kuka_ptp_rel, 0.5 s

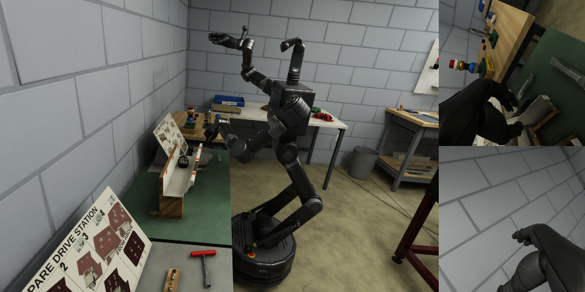R joints 106 60 -51 124 -146 93 -58, 452 -296 776, 94 30 -15, 34 -87 35, 96, tips 15 -12 123, 21 106 124, 4 106 125, -13 107 122, -28 104 102. L joints 42 5 -67 91 31 -58 -28, 429 -147 140, 46 1 -89, -1 100 0, 26, tips 15 -27 124, 24 -68 125, 6 -68 125, -10 -40 66, -21 -39 60. Torso joints 351. Base. Camera 372 1330 772, -1 -92 -40, -100 -2 9

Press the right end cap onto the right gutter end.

L: PTP_REL {A1 -1.33, A2 -1.98, A3 -1.19, A4 -4.17, A5 -1.80, A6 3.15, A7 -0.26}
L: GRIP(25.4)
